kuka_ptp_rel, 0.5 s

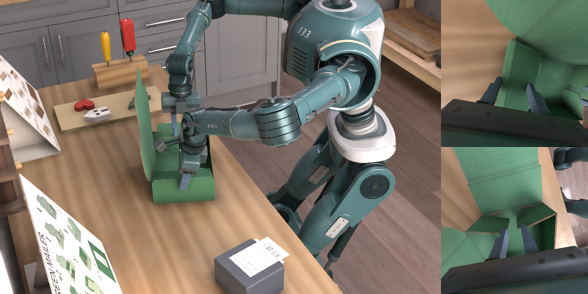R joints 91 17 -104 91 -88 68 -19, 456 -1 880, 2 14 -99, -100 -4 -2, 28. L joints 103 55 -124 113 83 -48 61, 451 212 874, 22 -22 -95, 1 -97 23, 52. Torso joints 385. Base. Camera 377 1571 1877, -2 -83 -56, -100 4 -2

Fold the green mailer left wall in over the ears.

R: PTP_REL {A1 0.52, A2 0.20, A3 0.28, A4 0.46, A5 0.33, A6 0.40, A7 0.17}
R: GRIP(29.6)
L: PTP_REL {A1 -3.32, A2 -9.60, A3 -1.04, A4 -0.64, A5 -13.52, A6 -11.86, A7 15.04}
L: GRIP(33.3)
SET_torso({t1 -4.8})
